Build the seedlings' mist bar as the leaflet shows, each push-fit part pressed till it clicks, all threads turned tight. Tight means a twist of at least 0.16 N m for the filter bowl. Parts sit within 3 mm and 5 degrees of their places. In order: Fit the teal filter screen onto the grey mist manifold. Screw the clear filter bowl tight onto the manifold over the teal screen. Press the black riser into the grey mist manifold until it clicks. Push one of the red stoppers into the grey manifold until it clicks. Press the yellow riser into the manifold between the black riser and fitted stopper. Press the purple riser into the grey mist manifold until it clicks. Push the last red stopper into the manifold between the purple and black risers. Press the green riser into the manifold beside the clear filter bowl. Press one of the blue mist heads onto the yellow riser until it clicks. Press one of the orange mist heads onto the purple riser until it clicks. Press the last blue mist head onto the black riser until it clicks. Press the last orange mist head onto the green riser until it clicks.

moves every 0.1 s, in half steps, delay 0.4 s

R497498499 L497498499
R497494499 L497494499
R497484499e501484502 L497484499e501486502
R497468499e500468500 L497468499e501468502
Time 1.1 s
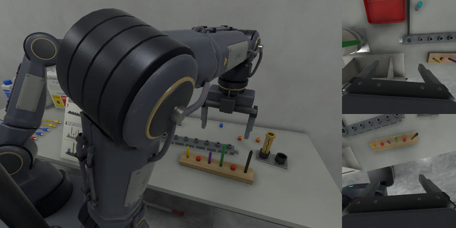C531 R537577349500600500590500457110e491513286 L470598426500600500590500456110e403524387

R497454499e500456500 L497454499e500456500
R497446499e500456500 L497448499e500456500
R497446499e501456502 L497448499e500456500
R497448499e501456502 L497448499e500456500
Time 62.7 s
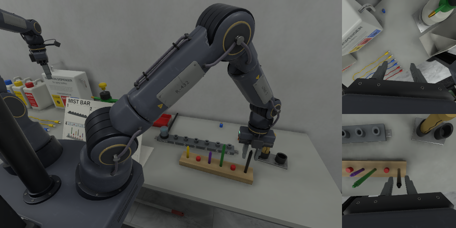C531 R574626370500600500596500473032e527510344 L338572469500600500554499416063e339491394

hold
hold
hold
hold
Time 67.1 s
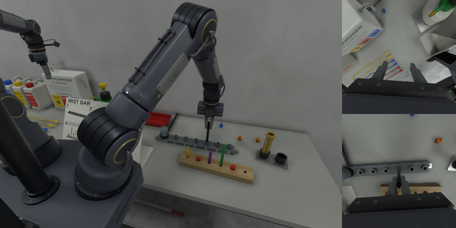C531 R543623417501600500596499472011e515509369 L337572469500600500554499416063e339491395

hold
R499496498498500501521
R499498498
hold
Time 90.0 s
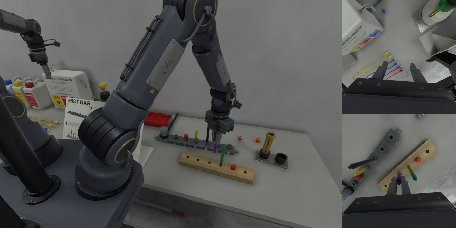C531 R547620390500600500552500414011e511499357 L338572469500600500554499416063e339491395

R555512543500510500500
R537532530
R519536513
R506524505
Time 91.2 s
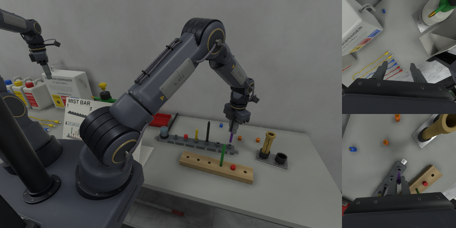C531 R569624408500600500541501409011e521516370 L338572469500600500554499416063e339491394

R497524499
R499522498
R499520498
R499522498
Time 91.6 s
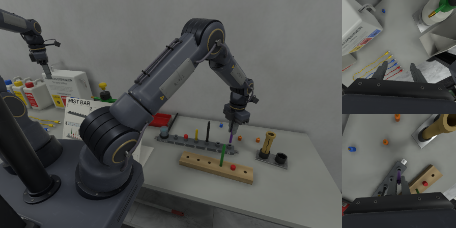C531 R569625408500600500541500409011e521517370 L338572469500600500554499416063e339491394

R497524499
R499524498
R499524498
R499528498
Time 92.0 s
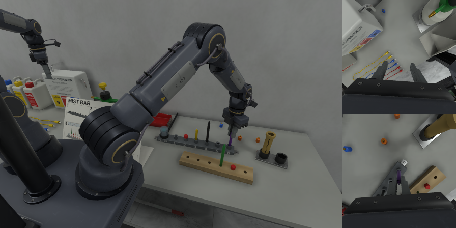C531 R569630408500600500541500409011e522519372 L338572470500600500554499416063e339491394

R499530498
hold
hold
R497526497
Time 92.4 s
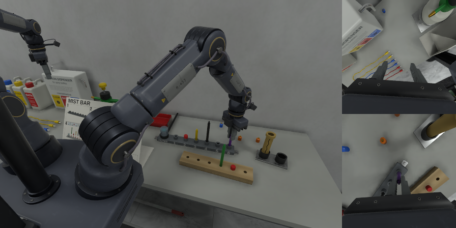C531 R569633408501600500541500409011e523522373 L337572469500600500554499416063e339491394

R497522497
R499510496
R499496496
R499494498
R499492498
hold
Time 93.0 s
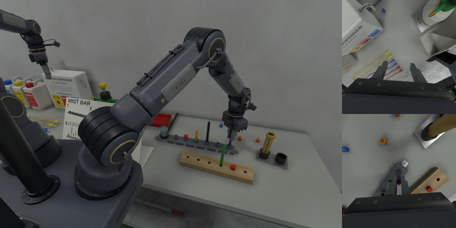C531 R569634408501600500541500409011e523522373 L337572469500600500554499416063e339491395

hold
R499496498500500500521
R499498498
hold
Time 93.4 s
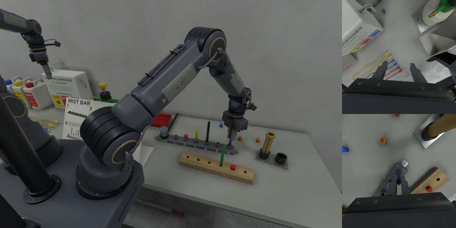C531 R569634408501600500541500409011e523522373 L338572470500600500554499416063e339491394

hold
hold
hold
hold
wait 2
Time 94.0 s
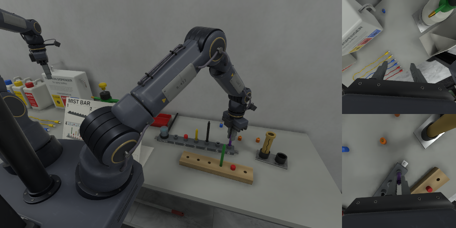C531 R569634408501600500541500409011e523522373 L338572469500600500554499416063e339491394

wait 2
R499472498
R498446494500500500509
R494432473499508498500
R487442445500516500500
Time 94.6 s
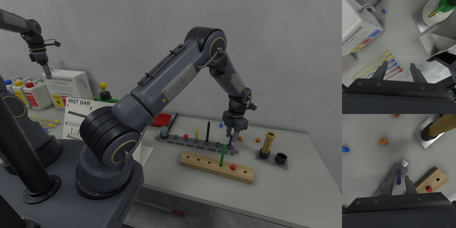C531 R569634408501600500541500409032e523522373 L338572470500600500554499416063e339491394

R484470417500524500500
R481504399501530502500
R479528393499530503500
R480540395498530501500
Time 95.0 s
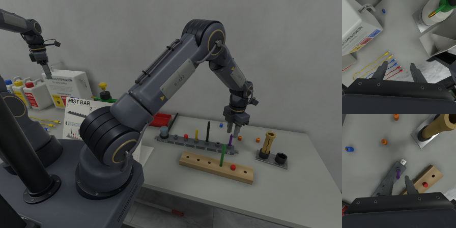C531 R569627407501600500540500408032e520515370 L338572470500600499554499416063e339491394

R483552419500524500500
R489558445500516500500
R496546474
R499532490500502500500
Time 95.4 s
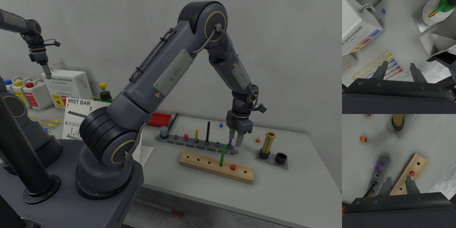C531 R566623390501600500523500403041e519508360 L338572469500600499554499416063e339491394

R499518498
R497508499
R497502499
hold
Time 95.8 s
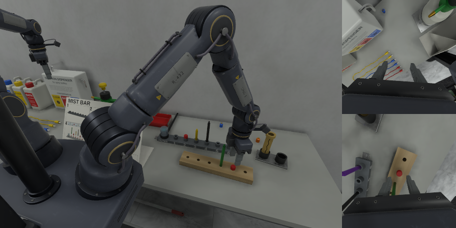C531 R563635375500600499508499400041e523511358 L338572469500600499554499416063e339491395

hold
R500498500
R500502500
R500516500
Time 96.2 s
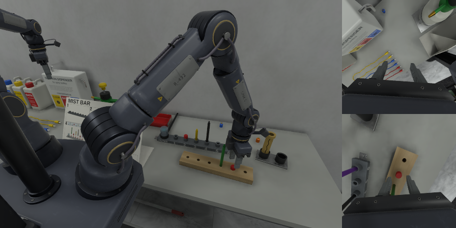C531 R563637374500600500508500400041e524512359 L338572470500600500554499416063e339491394

R502530499
R502532499
R499526498
R497520499
R499514498
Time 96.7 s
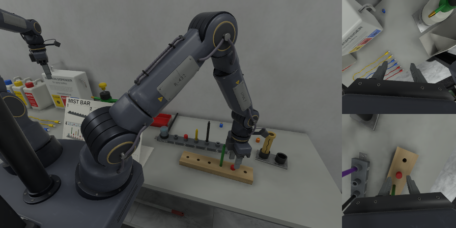C531 R563639375500600500508500400041e525513359 L338572469500600500554499416063e339491394

R499508498
R499502498
hold
R499498498501500502460
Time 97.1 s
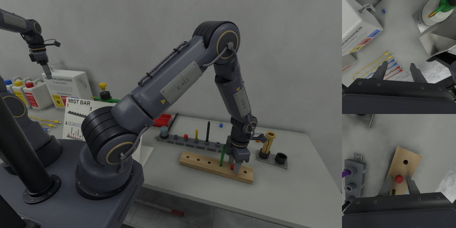C531 R563645375500600500508500400041e527518361 L338572470500600500554499416063e339491394

hold
hold
hold
hold
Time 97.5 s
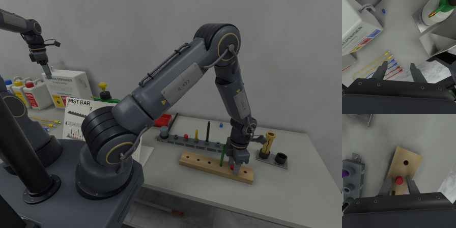C531 R563646375500600500508500400041e528519361 L338572469500600500554499416063e339491394

hold
hold
hold
hold
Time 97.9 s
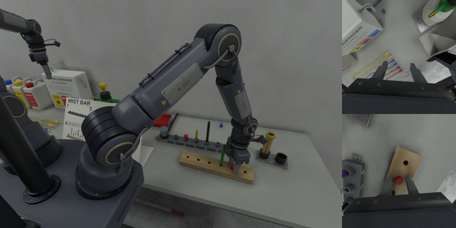C531 R563646375499600500508500400030e528519361 L338572469500600500554499416063e339491394

hold
R499470498
R499444503
R497426516502498499500
R491432532500494500500
R489446558500492500500
